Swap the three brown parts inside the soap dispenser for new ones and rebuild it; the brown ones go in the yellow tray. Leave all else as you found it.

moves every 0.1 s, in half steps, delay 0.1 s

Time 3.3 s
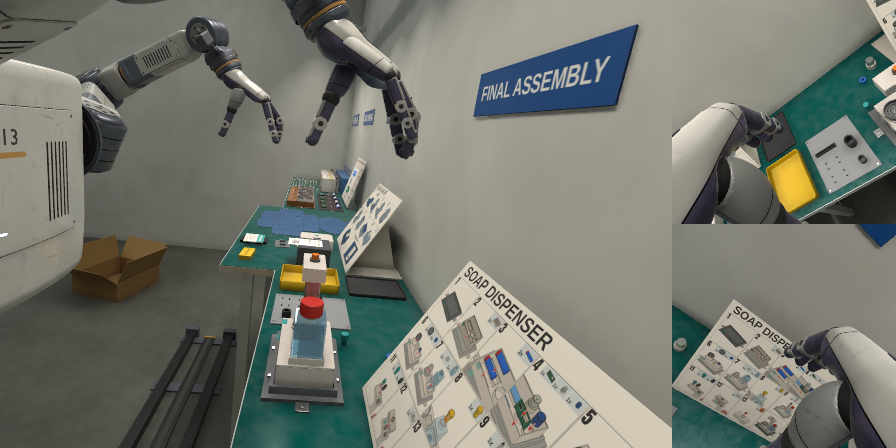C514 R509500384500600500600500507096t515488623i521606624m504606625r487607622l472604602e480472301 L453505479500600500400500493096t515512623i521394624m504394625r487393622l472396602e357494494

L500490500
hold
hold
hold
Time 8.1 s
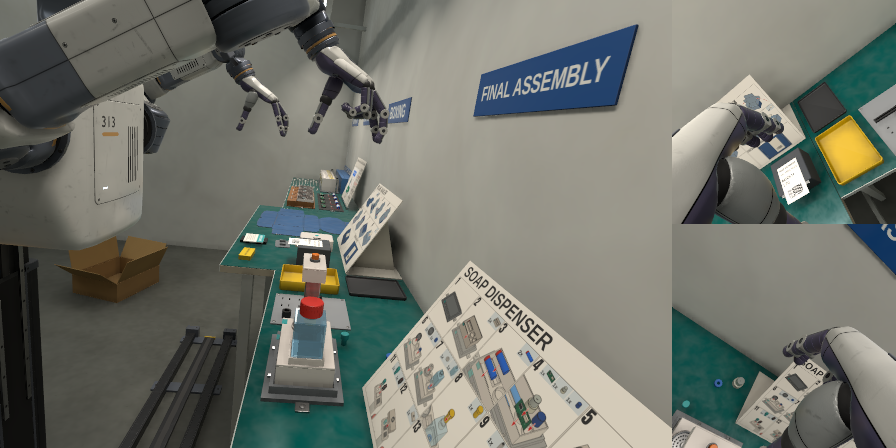C514 R505499437500600500600500507096t515488623i523606624m506606625r490540567l478539564e477470354 L449504531500600500400500493096t515512623i521394624m504394625r487393622l472396602e353492546

Rl501501495
Rr500500499
Rl500500499 Li499500500m500513500r500505501
Rl500500499 Li496500500m500539491r500528499l501515506
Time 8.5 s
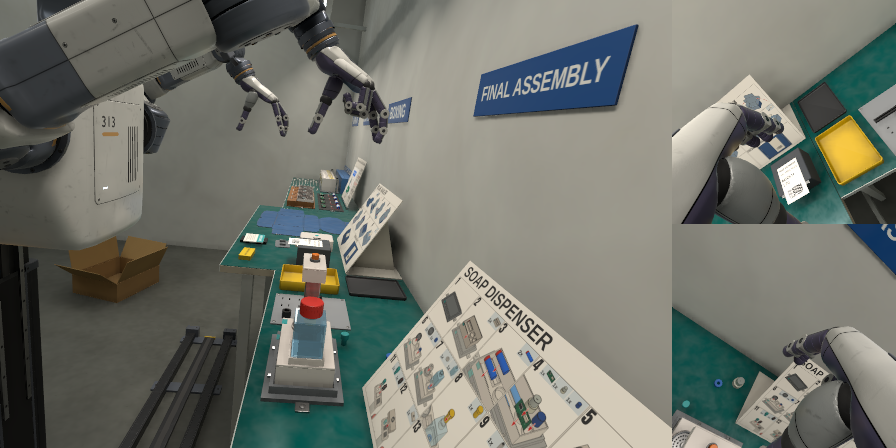C514 R505499437500600500600500507096t515488623i523606624m506606625r490540566l479539561e477470354 L449504531500600500400500493096t515512623i521394624m504397625r487394622l472396602e353492546

Li495500500m501555468r501559478l505546502
Li496500500m502544454r502557452l507562477
Lm502520462r503531449l505544453
Lr501506469l502515461
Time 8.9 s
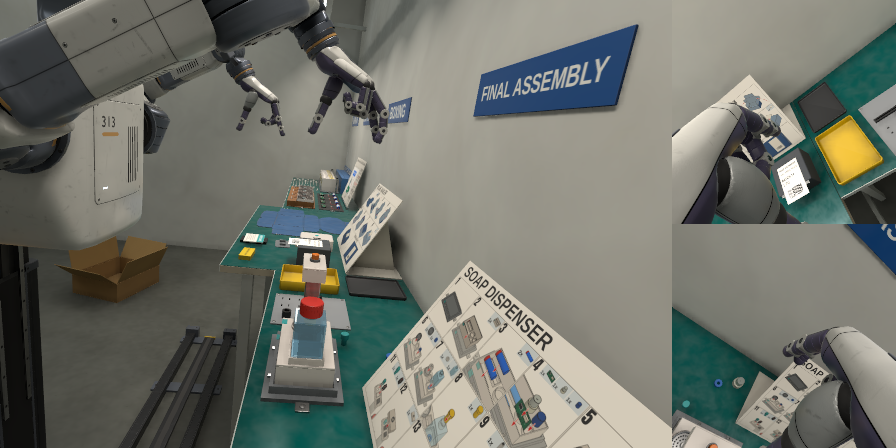C514 R505499437500600500600500507096t515488623i523606624m506606625r490540566l479539560e477470354 L449504531500600500400500493072t515512623i516395624m506456580r490460577l478461580e353492546

Ll500499480
Ll501499495
R498508500t500509501i500488501m500491500 L505506494t500491501i499514501l501500497
R496530496t500512501i500485501m500488500 L518518483500502500500t500488501i499517499
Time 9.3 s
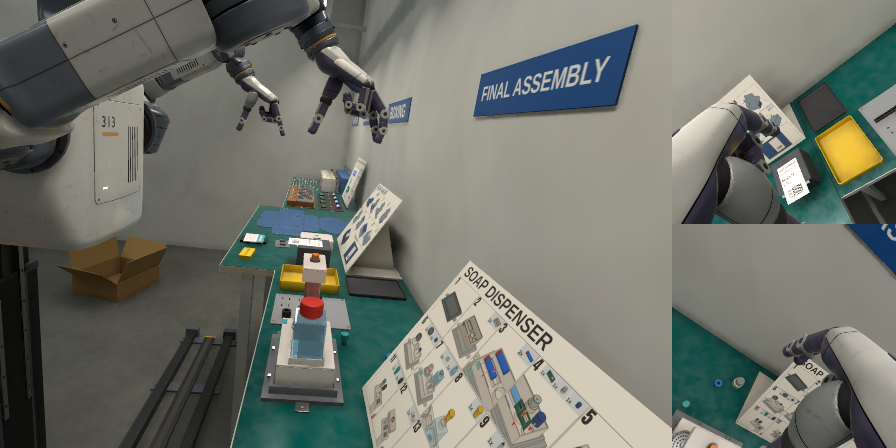C514 R505499437500600500600500507096t515490624i523601625m506604625r490540566l479539560e477470354 L449504531500600500400500493067t515510624i515399625m506456575r490460566l479461560e353492546

R495550493t500514501i500487500m500488500 L529530472t500487500i500514495
R497556492t500512500i501489500m500488500 L531534471500504500500t500490496i501514483
R497552492t500512500i501495500m500488500 L529532470t500489490i501511485
R495548493t500505500i500495500m500494500 L526530474500504500500t500488484i501509490
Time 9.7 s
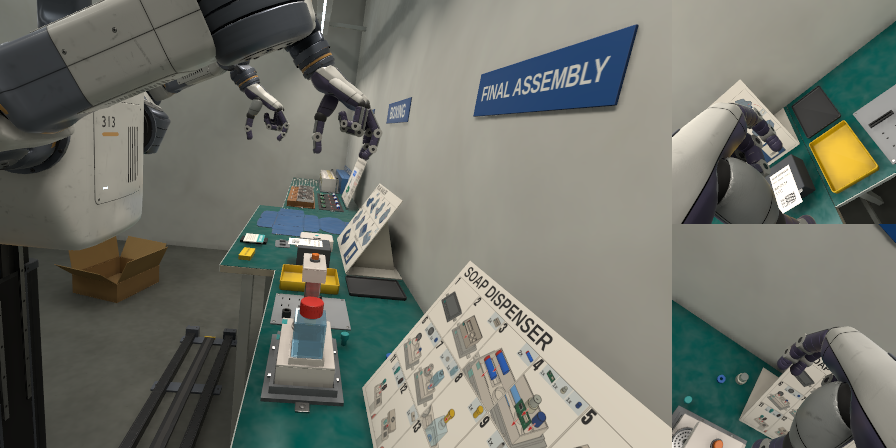C514 R504510435500600500600500507063t515508624i524585625m506587625r490540566l479539560e479475351 L455510525500600500400500495038t515493620i516422610m506456575r490460566l479461560e357492548

R492546495t500504500i500496500m501495500 L526528474500504500500t501489487i502509498
R494548495t500506500l500500499 L526530474500504500500t501488492i501505500
R497550494t500501500m500498500 L528530474500504500500t501490497i500505500
R497548492t500507499i499495499m500496499 L529530472500504500500t500498499i500503499m500500499
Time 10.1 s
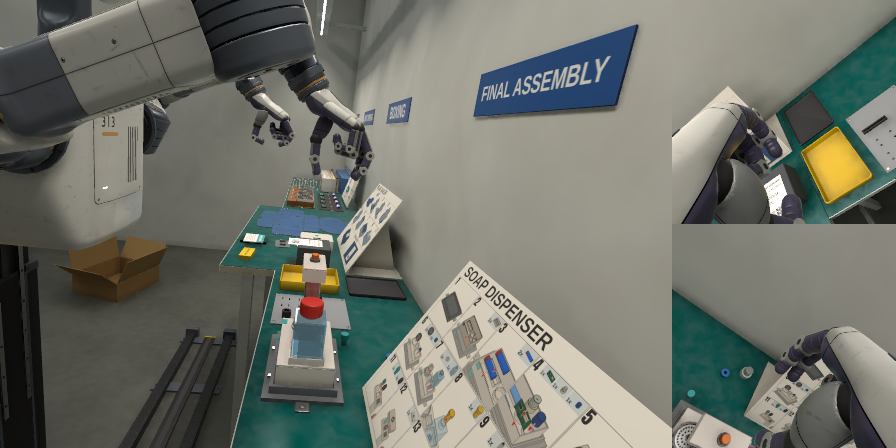C514 R503519434500600500600500507054t515513624i524581625m507582625r490540566l478539559e480479349 L460516520500600500400500498019t517478607i517430608m506456575r490460566l479461559e363492551

R495550492t500499500i499500500m500499500 L529530472500506500500t500497499i501510497m500500497r500500498l500500499
R495550493i500501500l501500500 L527530472t501500500i500501500m499500500r501500500l501500500
R495550493 L526530474500504498500t501497500m500500501r500500501
R495550493 L529530472500506498500r500500501l500500501
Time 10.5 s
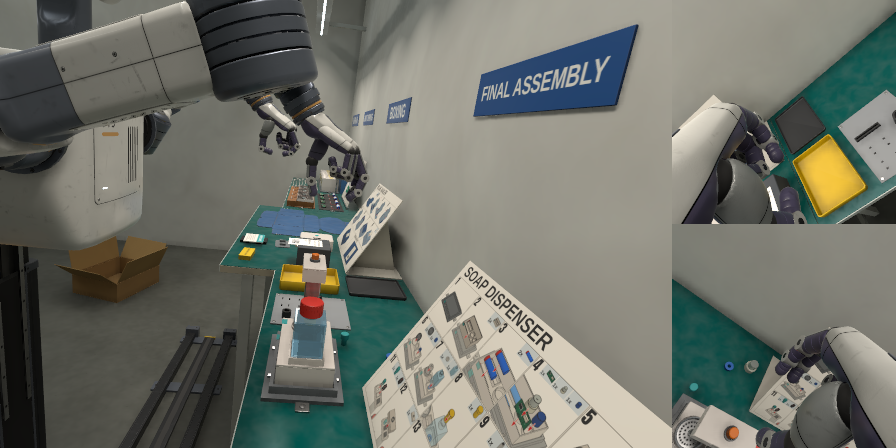C514 R502529433500600500600500507053t515513624i523581625m507581625r490540566l479539559e482484348 L466522515500600500400500501015t517475606i517434607m506456574r490460566l479461559e371494554

R495548493 L529528472500506500500
R495548493 L529528472500506500500
R495548493 L526530474500504500500
R495548493 L526530474500504500500
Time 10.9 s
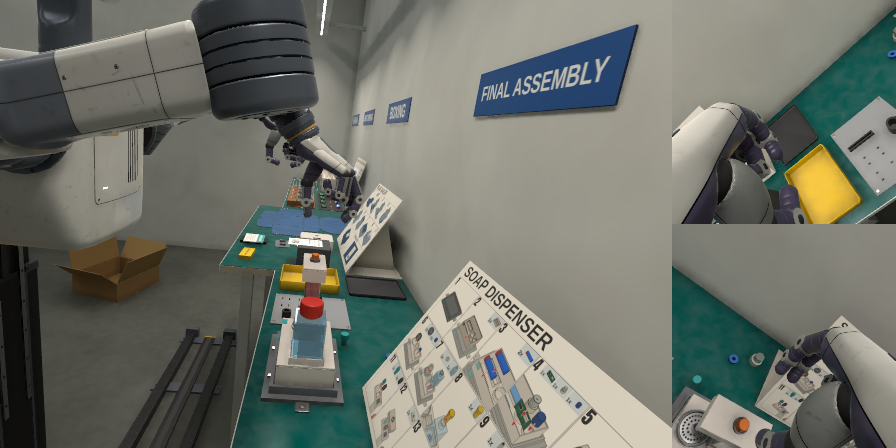C514 R501539432500600500600500507054t515512624i524581625m507581625r490540566l479539559e483488346 L471528510500600500400500505014t518474606i517433608m507456574r490460566l479461560e380498557

R495548493 L526528474500506500500
R495550493 L526528474500506500500
R495546493 L526530474500506500500
L527530472
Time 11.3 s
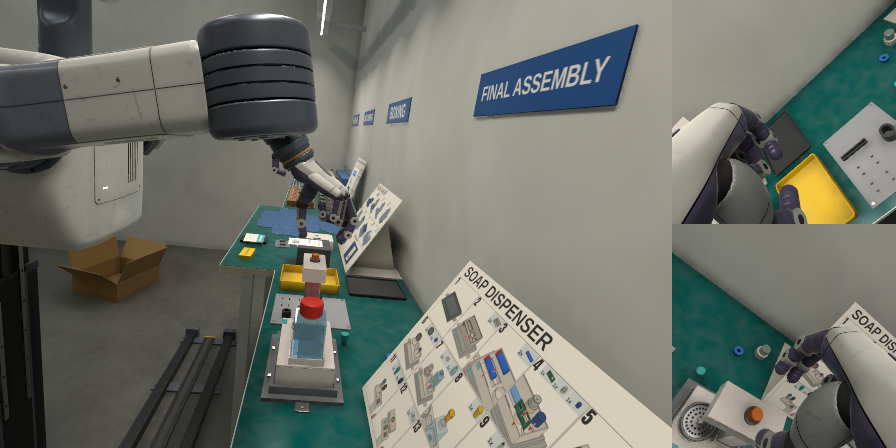C514 R500548430500600500600500507054t515512624i524581625m507581625r490540566l479539559e484493346 L476534504500600500400500509014t518474606i517433608m507456574r490460566l479461560e391506559

R498508500 L529530472500504500500
R500500500 L527530472500506500500
L529530472500506500500
L529530472500506498500
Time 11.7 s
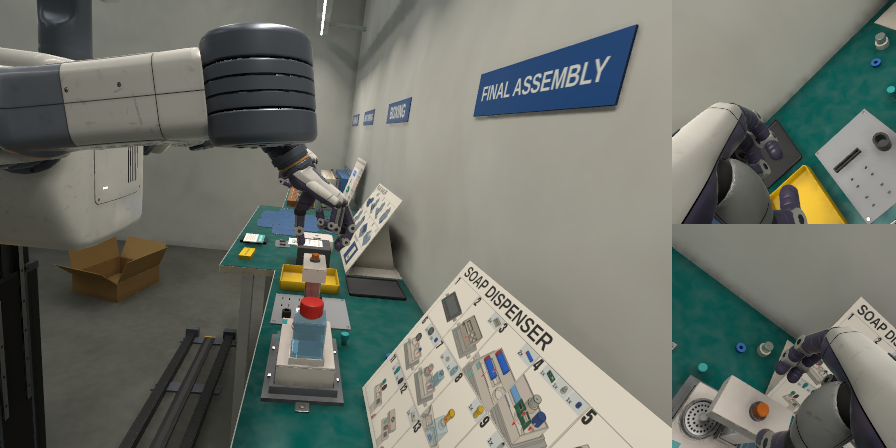C514 R500549430500600500600500507054t515512624i524581625m507581625r490540566l479539559e484494345 L482540499499600500401499512014t518474606i517433608m507456574r490460566l479461560e401515559

L529530472
L526530474500504500500
L526530474500504500500
L526528474500504500500
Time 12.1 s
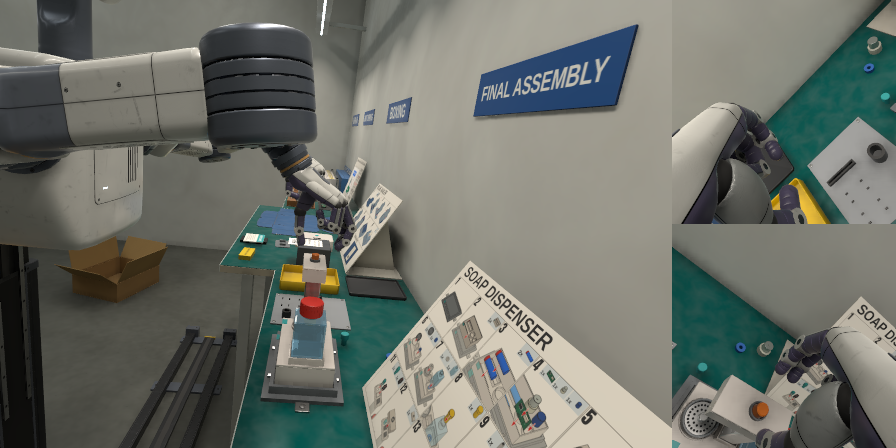C514 R500549430500600500600500507054t515512624i524581625m507581625r490540566l479539559e484494345 L488547493500600500401500516014t518474606i517433608m507456574r490460566l479461560e410523557

L526528474500504500500
L526528474500504500500
L526530474
L529532470500504498500
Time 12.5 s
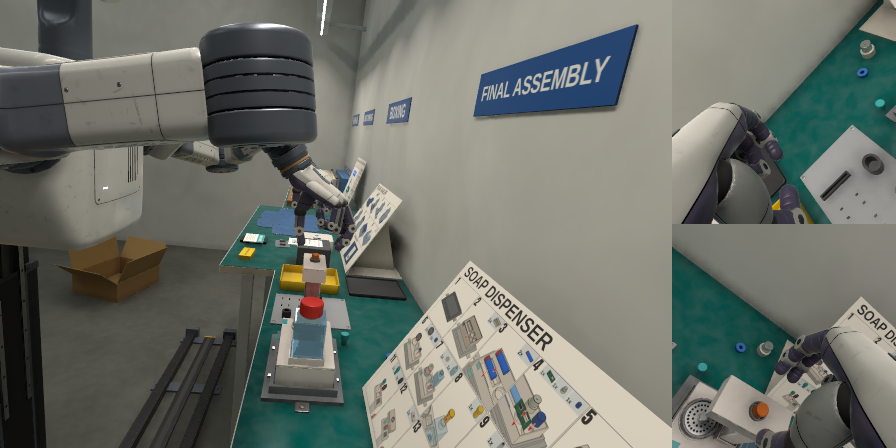C514 R500549430500600500600500507054t515512624i524581625m507581625r490540566l479539559e484494345 L493552488500600500402500518014t518474606i517433608m507456574r490460566l479461560e418529553

L524528474
L515516485
hold
hold
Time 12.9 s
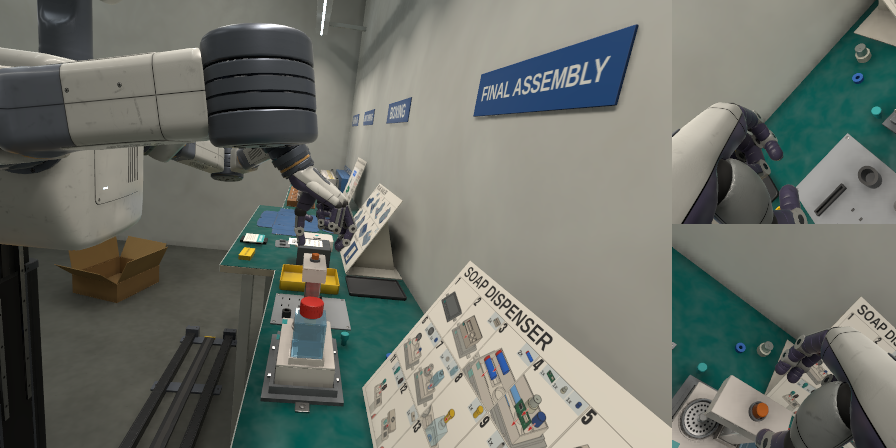C514 R500549430500600500600500507054t515512624i524581625m507581625r490540566l479539559e484494345 L496555485500600500402500519014t518474606i517433608m507456574r490460566l479461560e422533551

hold
R496526504
R492548505
R492556503500498500500
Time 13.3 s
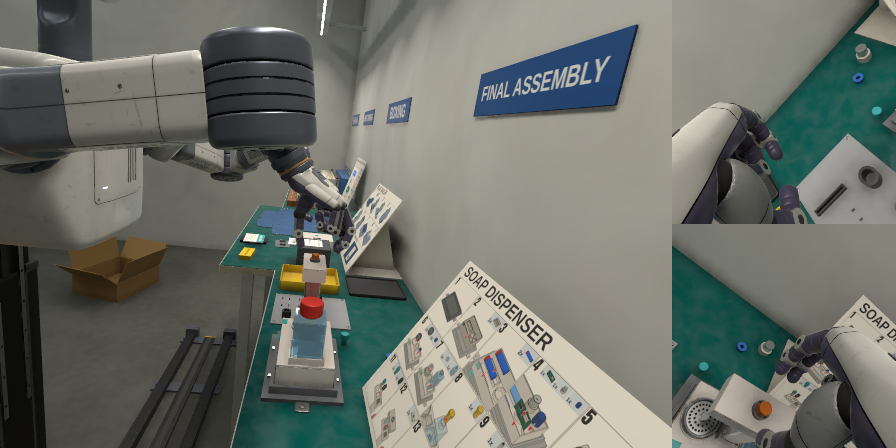C514 R499554431500600500600500507054t515512624i524581625m507581625r490540566l479539559e485496346 L496555485500600500402500519014t518474606i517433608m507456574r490460566l479461560e422533551

R496544502
R498526500
hold
hold
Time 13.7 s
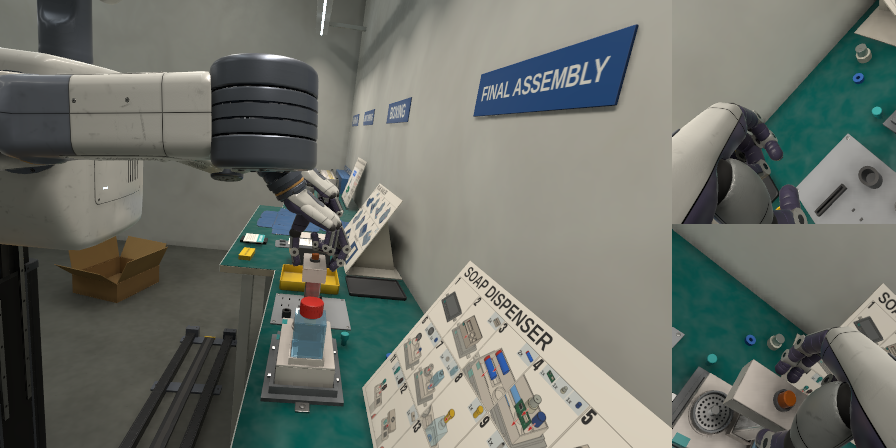C514 R498560431500600500600500508054t515512624i524581625m507581625r490540566l479539559e485499347 L496555485500600500402500519014t518474606i517433608m507456574r490460566l479461560e422533551

R500500500t500506500i500494500m500494500
Rt500512500i500488500m500488500
Rt500512500i500489500m500489500
Rt501510498i500496499m500496498r500500499
Rt502525492i499490497m499490495r500500497l500500498
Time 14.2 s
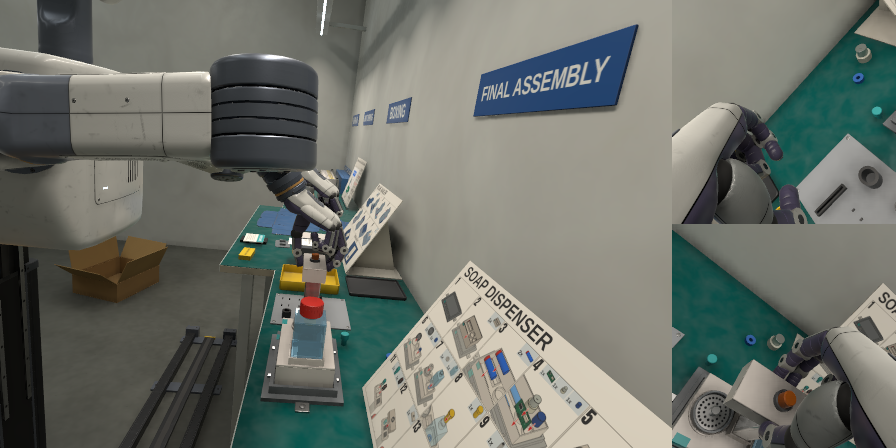C514 R498560431500600500600500508038t515520625i524573626m507573626r490540566l479539559e485499347 L496555485500600500402500519014t518474606i517433608m507456574r490460566l479461560e422533551

Rt504540484i498482494m499482492
Rt504541483i497480494m499480492r500500497l500500497
Rt505542483i497477494m499478492r500500497
Rr500500497l501501498
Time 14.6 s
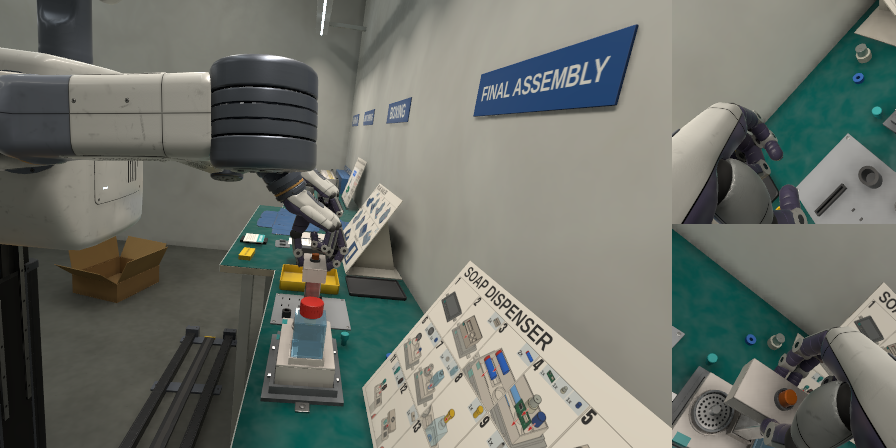C514 R498560431500600500600500508036t515522624i523573625m506573625r490540562l479539556e485499347 L496555485500600500402500519014t518474606i517433608m507456574r490460566l479461560e422533551

Rt505540483i498478494m499479492r500500497l501501498
Rt504538485i499480494m500481493r500500497l500501498
Rt503534488i499482495m500483494l500500498
R500498500t503530490i499485496m500485495r500501498l500500498
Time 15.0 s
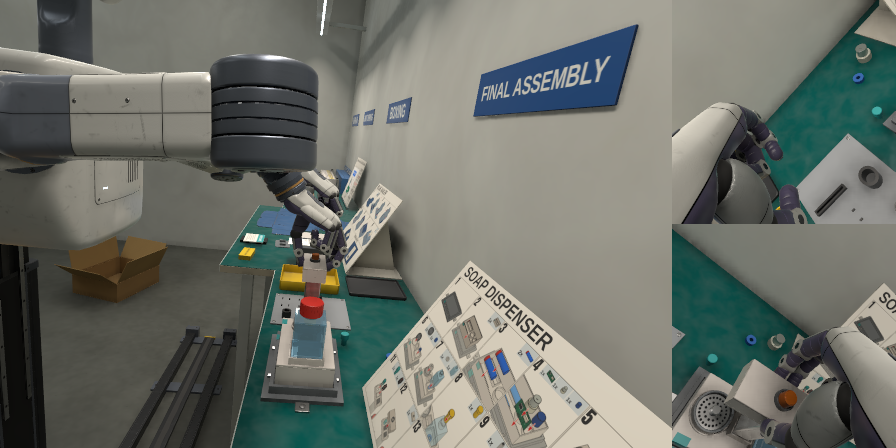C514 R498560431500600500600500508036t515522624i524572625m507572625r490540559l479541554e485499347 L496555485500600500402500519014t518474606i517433608m507456574r490460566l479461560e422533551

R500496500t502528492i498486497m499486496l500501498
R500494500t502527492m499487496r500501498
R500492500t502526493i498487497r499501499
R500490500t502525493m499488496r499501499
